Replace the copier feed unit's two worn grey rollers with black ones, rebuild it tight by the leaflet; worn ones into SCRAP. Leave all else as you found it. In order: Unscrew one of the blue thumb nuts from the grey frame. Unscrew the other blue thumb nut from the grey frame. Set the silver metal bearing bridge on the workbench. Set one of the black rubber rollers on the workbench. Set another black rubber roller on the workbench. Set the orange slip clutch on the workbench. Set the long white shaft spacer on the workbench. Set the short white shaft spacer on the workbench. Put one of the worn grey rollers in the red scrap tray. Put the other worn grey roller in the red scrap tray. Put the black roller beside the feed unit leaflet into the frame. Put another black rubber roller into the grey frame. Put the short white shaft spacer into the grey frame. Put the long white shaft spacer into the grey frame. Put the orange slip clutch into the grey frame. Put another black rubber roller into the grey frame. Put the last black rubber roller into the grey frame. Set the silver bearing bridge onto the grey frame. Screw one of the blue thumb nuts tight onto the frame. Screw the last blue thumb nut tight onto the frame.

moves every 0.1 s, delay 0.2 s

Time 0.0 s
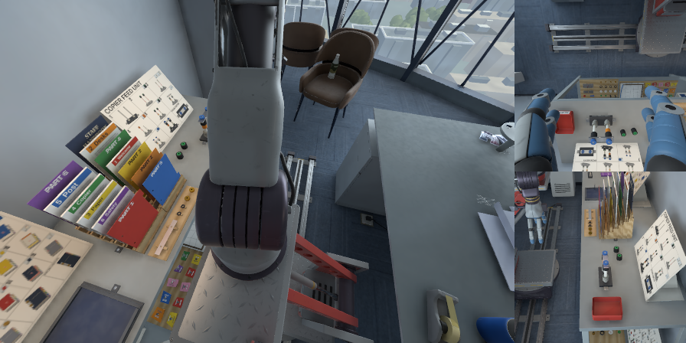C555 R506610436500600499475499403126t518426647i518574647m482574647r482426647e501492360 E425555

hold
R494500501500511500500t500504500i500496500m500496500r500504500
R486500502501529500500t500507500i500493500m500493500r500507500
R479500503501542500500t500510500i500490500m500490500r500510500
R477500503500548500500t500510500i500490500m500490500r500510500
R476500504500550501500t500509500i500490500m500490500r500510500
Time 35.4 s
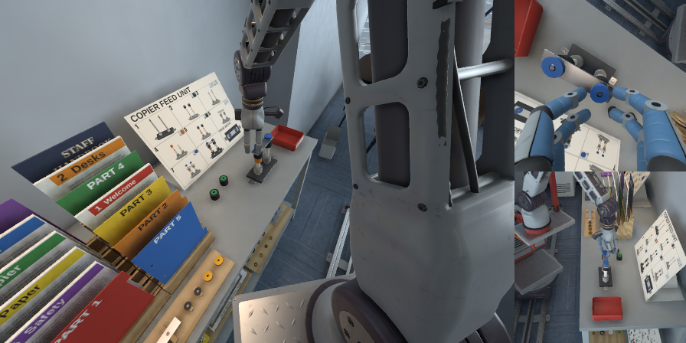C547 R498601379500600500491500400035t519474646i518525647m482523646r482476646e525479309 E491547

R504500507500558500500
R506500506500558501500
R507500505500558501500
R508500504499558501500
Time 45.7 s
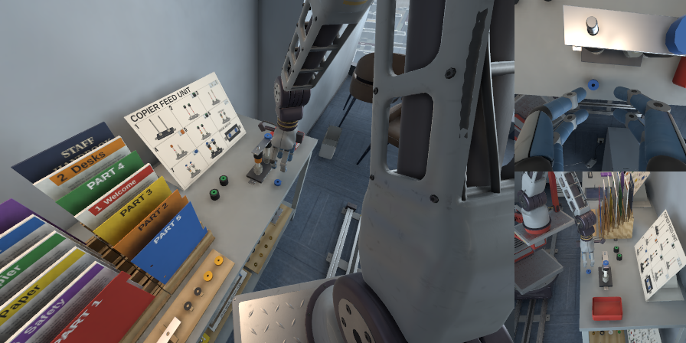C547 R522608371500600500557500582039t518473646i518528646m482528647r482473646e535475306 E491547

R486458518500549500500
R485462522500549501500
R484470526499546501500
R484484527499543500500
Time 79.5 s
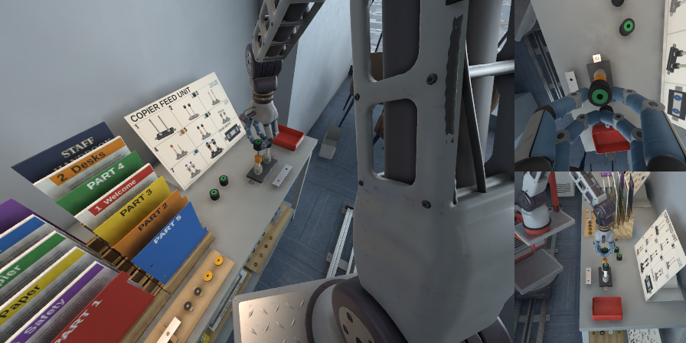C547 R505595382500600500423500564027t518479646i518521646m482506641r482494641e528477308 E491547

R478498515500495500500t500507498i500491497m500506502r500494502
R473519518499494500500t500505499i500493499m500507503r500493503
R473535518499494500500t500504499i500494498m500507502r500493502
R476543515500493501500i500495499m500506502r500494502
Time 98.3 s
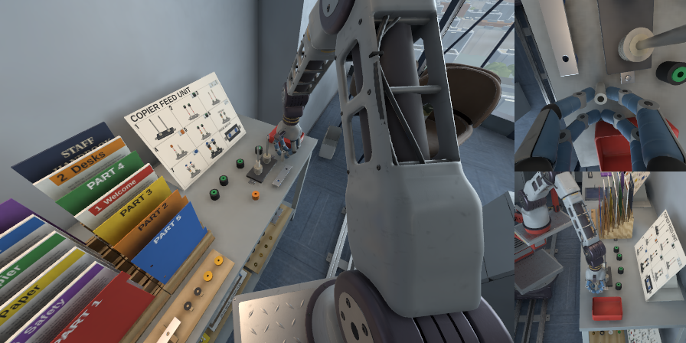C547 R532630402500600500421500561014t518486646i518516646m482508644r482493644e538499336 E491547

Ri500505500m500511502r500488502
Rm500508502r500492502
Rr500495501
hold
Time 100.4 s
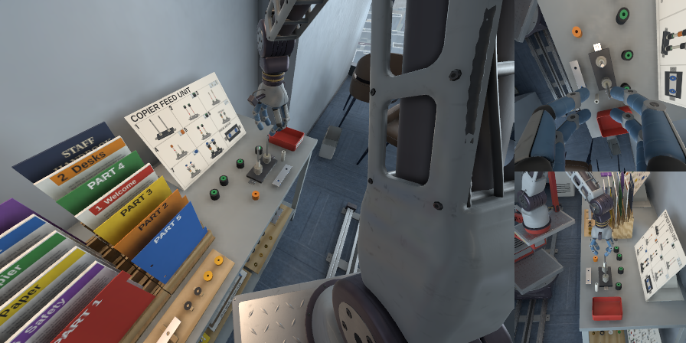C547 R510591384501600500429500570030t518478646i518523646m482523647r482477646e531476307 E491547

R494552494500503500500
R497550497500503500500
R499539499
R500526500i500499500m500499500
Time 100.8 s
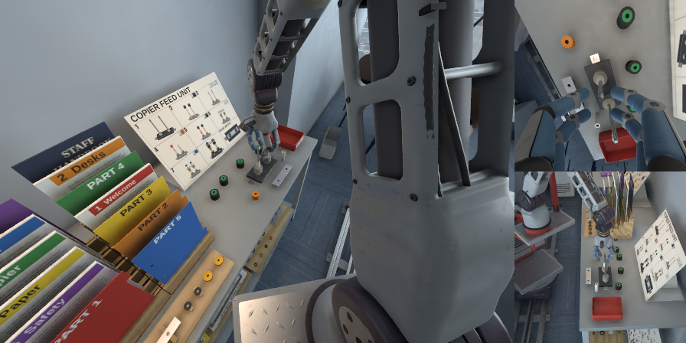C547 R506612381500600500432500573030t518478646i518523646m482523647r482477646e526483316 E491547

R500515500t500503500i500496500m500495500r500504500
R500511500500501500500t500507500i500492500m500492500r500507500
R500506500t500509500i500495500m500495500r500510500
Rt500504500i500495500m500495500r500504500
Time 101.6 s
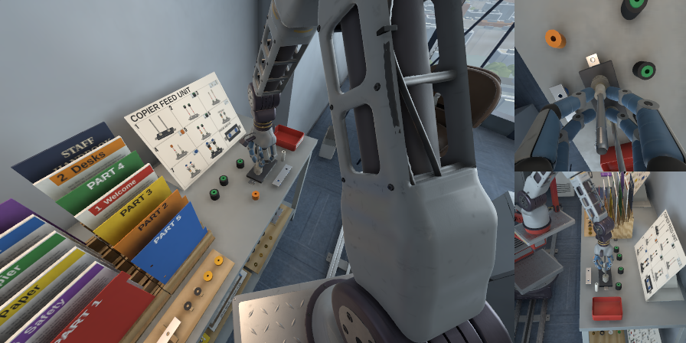C547 R506621381500600500433500574012t518486646i518514647m482513646r482487646e525487321 E491547

R500499500t500519490i500471484m500478487r500522487
R500490500t500518492i500474487m500481490r500518491
R500479500t500516493i500476488m500484492r500516492
R500471500t500515493i500477489m500485492r500515493
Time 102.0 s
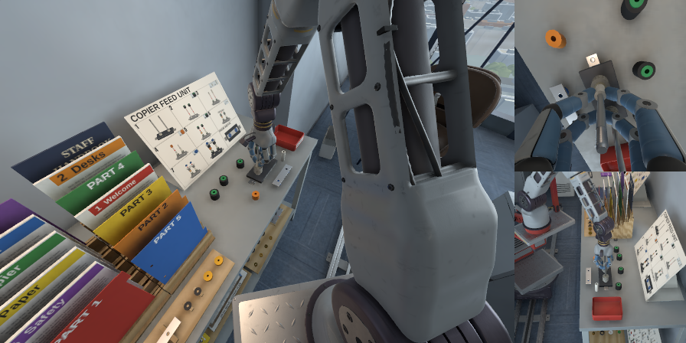C547 R506619381500600500433500574009t518488645i518513646m482505643r482495642e525486320 E491547

R500469500t500514494i500478490m500486493r500513494
R500468500t500513495i500481492m500488495r500511495
R500468500t500512495i500482492m500490495r500510495
R500468500t500511495i500484493m500491496r500509496
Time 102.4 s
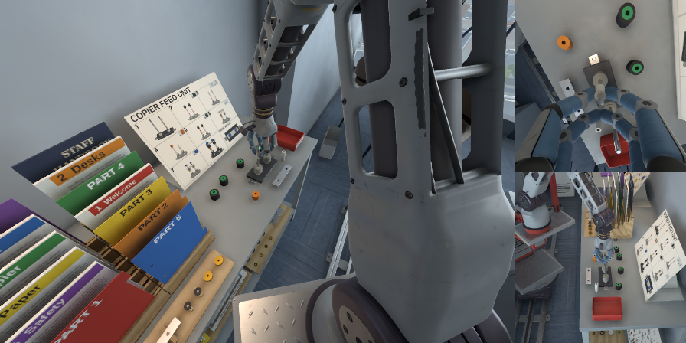C547 R506605381500600500433500574009t518488646i518513646m482505644r482494643e527481313 E491547

R500469499t500509496i500486494m500493497r500507497
R497472497500498500500t500508497i500487495m500495498r500505498
R493478492500497500500t501507497i500489496m500496498r500504498
R487495485500495500500r500503499
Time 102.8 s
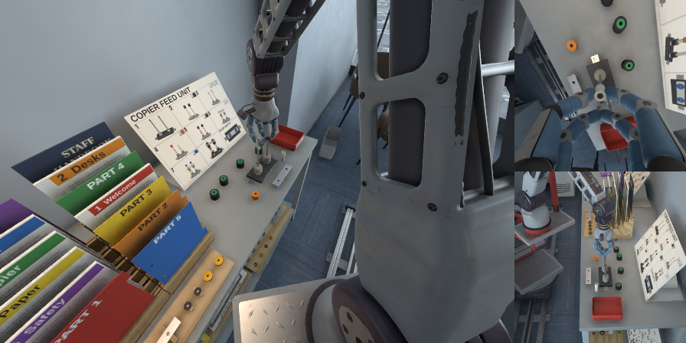C547 R506593381500600500432500574010t518488646i518513646m482506644r482494644e529476306 E491547

R481514478499494500500t500507497i500490497m500497499
R479530476499494500500t500506497i500491497r500502499
R479538477500494500500m500498499
R481543479500493500500t500505498r500502499
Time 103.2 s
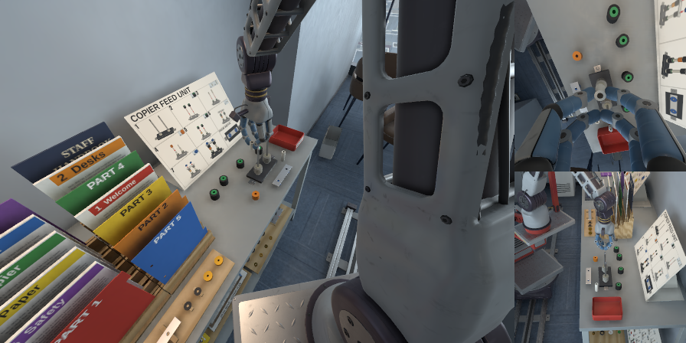C547 R499597372500600500427500568011t518487646i518514647m482506644r482493644e526475304 E491547

R483544480500493500500t500506498i500490496m500497498r500503499
R485546483500493501500t500508497i500487495m500494498r500506498
R486546485500493501500
R490543490500494500500t500509497m500494498
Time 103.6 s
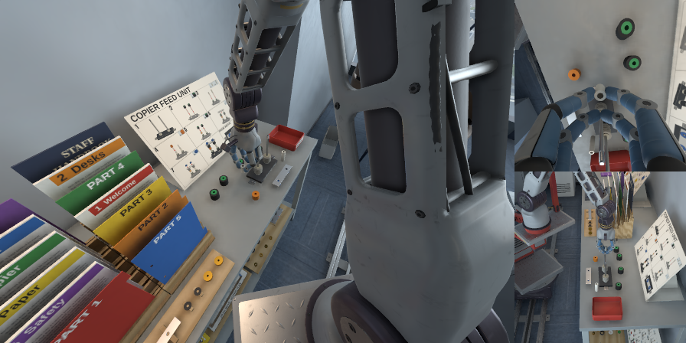C547 R490619363500600500419500559010t518487646i518513646m482506644r482494644e518480309 E491547

R494536493500495500500t500508497i500489496m500495498r500505498
R498525497t500507497i500490496m500496498r500503498
R499514499t500506498i500492497m500497499r500502499
R500507501t500502499i500497499m500499500r500501500
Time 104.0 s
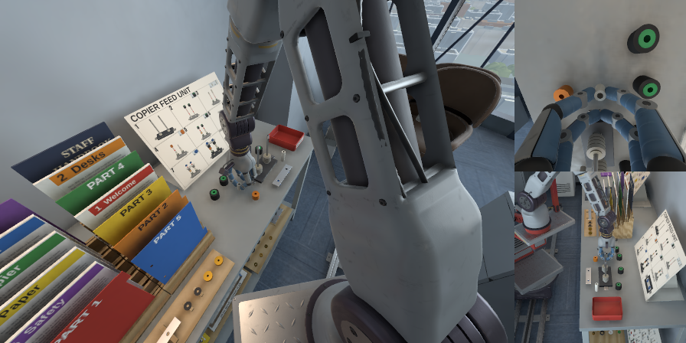C547 R488631361500600499416501554010t518487646i518513646m482506644r482494644e512488317 E491547

R500504500t500499500i500499500m500501500r500501500
R500502500i500501500r500499500
Rt500499500m500501500
Rt500499500i500501500m500501500r500499500
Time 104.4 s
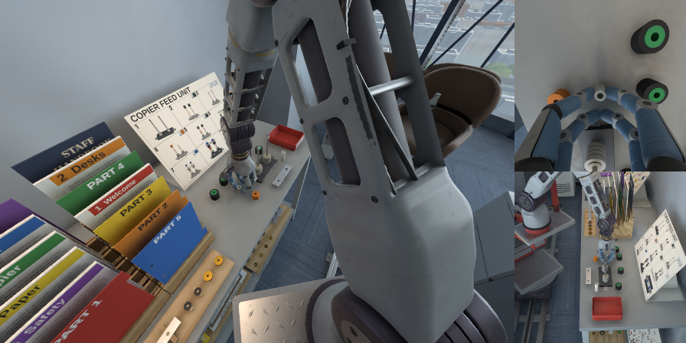C547 R488634361500600500416500555013t518486646i518514647m482507645r482493644e511489318 E491547

Rt500498500i500502500m500502500r500498500
Rt500494500i500506500m500508501r500492501
Rt500492500i500508500m500513501r500488501
Rt500494500i500506500r500488502
Rm500509501
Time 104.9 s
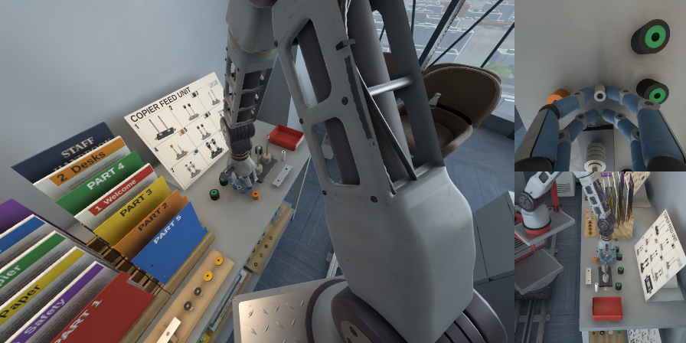C547 R488634361500600500416500555026t518479647i518521647m482516645r482484645e511489318 E491547

Rr500495501
hold
hold
hold
R500490500
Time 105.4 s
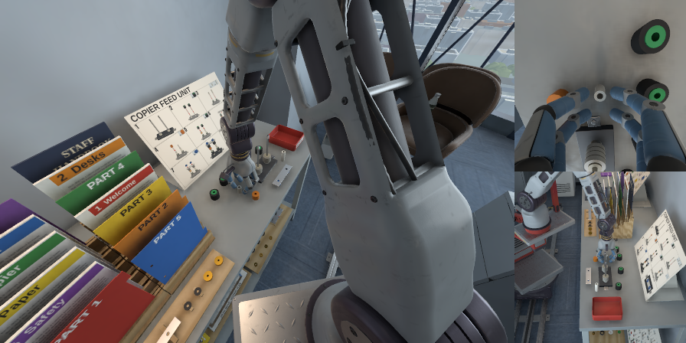C547 R488634361500600500416500555029t518477647i518523647m482522646r482478646e511489318 E491547

R499479501501502500500t500498500i500502500m500502500r500498500
R494473506503514498500t500495500i500506500m500506500r500494500
R490475513505529495500t500492500i500508500m500508500r500492500
R493479525506539493500
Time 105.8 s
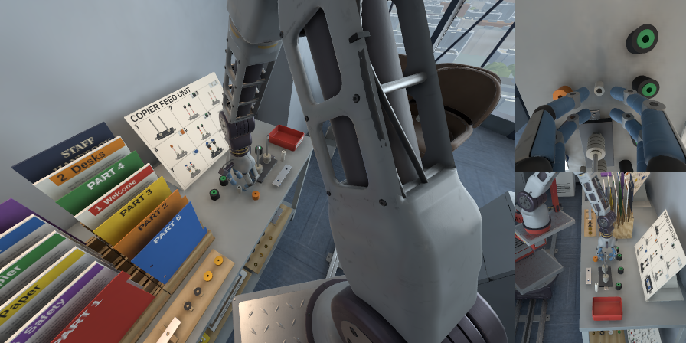C547 R487627362501600502421500561033t518475647i518524647m482524646r482476646e512485314 E491547

R501484534506545491500
R514490535504548489500
R525495530503549488500
R527507519501544489500
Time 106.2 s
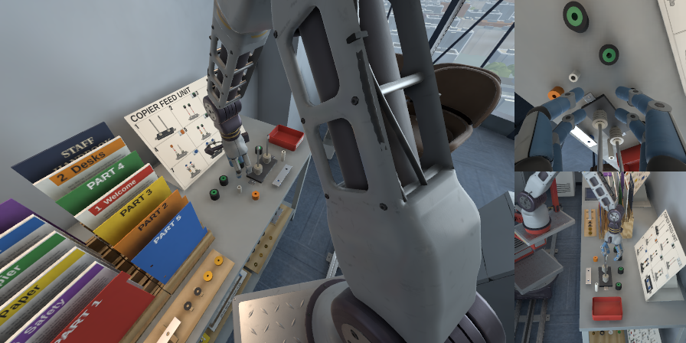C547 R490619376520598503481501598046t518469647i518531647m482530646r482469647e510488316 E491547

R523517508500537491500
R513521502500523494500
R505518500500509497500t500501500i500498500m500499500r500501500
R500514500t500505500i500495500m500496500r500505500
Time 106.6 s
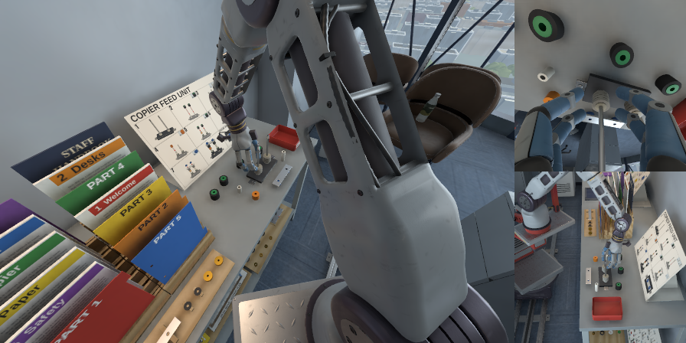C547 R498625379530595492526500596046t518469647i518531647m482531646r482469647e509496325 E491547

R500511500t500508500i500491500m500492500r500508500
R500506500t500505500i500495500m500490500r500506500
Rt500505500i500494500m500496500r500505500
Rt500504500i500496500m500496500r500505500
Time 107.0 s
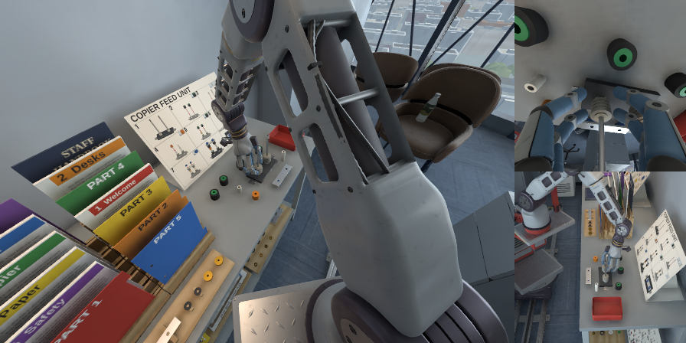C547 R498629379530595492526500596033t518476647i518524647m482524646r482475647e508499327 E491547

Rt500507498i500489497m500490497r500510497
Rt500516493i500476489m500476490r500524490
Rt500521490i500469484m500467484r500533484
R500499500t500512495i500482492m500474489r500526489
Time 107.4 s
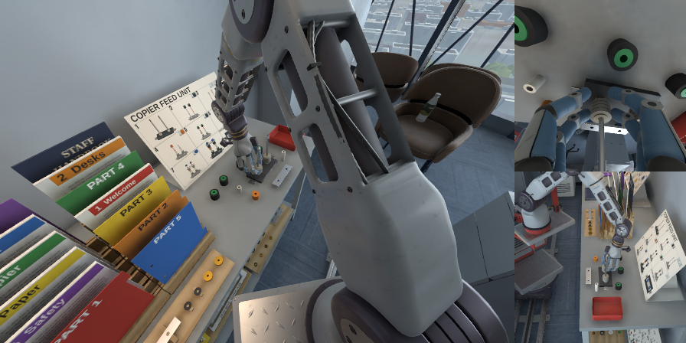C547 R498629379530595492526500596013t518484644i518513644m482522646r482479646e508499327 E491547

R500489500t500489506i500517508m500499501r500501501
R500477500m500498501
R500469500t500490504r500501501
R500468500m500496500
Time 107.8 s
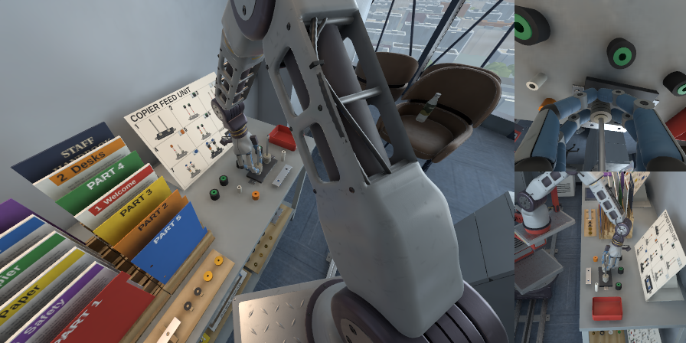C547 R498624379530595492526500596013t518484646i518512645m482523647r482478647e509496325 E491547

R500467500r500503500
R500468500m500495499r500504499
R500468499
R500467500m500494499r500505499
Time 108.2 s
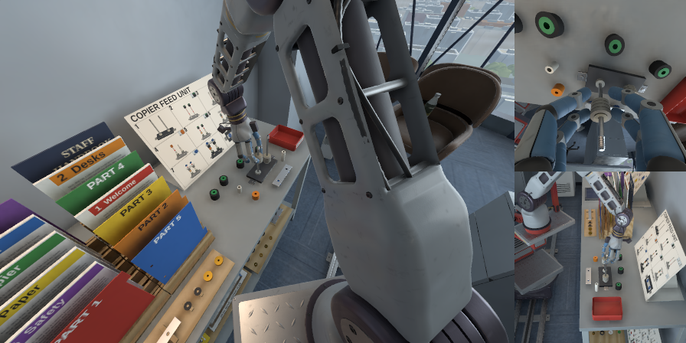C547 R498611379530595492526500596024t518480646i518520647m482523648r482478648e512490320 E491547

R500467500m500493498
R500467501500501500500r500505499
R503464505500511500500m500493498
R507462512499523500500m500493498r500506498
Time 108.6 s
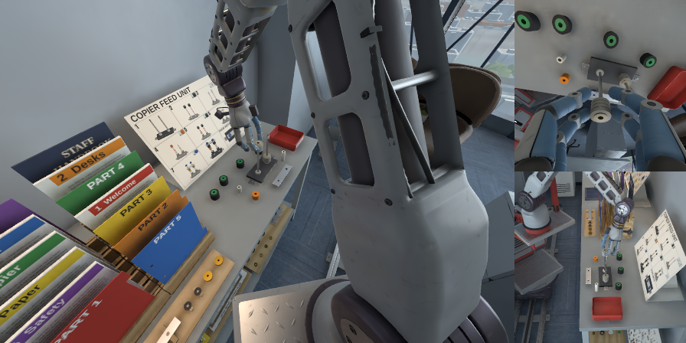C547 R498596379530595492527500596024t518480646i518520647m482522647r482478648e515484314 E491547

R516471528499531500500m500492498r500507498
R525485542500535500500
R532504549500537500500m500492497r500507497
R534518550499538500500r500508497
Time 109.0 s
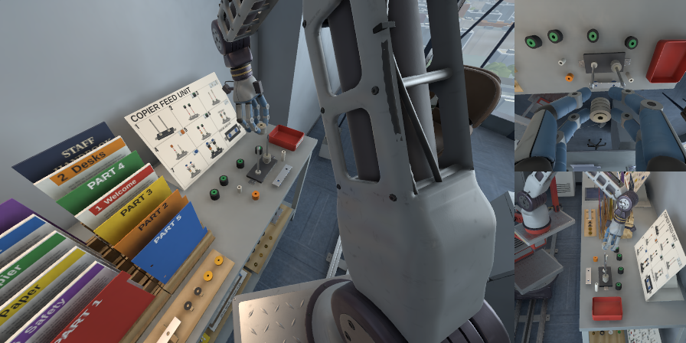C547 R506584392522595479568500573024t518480646i518520647m482522647r482478647e520487320 E491547

R534529549499538500500m500491497
R533533545500538500500r500509497
R531536542501538500500
R531538540501538500500m500491497r500510497
